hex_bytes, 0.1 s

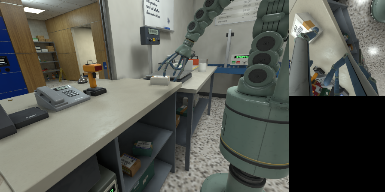R 157 162 840, -44 89 10, -36 -7 -93, 129, tips 0 -101 190, -38 12 116, 32 45 192, -33 45 192, -95 -31 192. Camera 1167, -2 32 95, 100 6 0

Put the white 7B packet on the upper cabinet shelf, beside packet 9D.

74671281782576B7ED4B5800800800800800800800800800800800800800800800
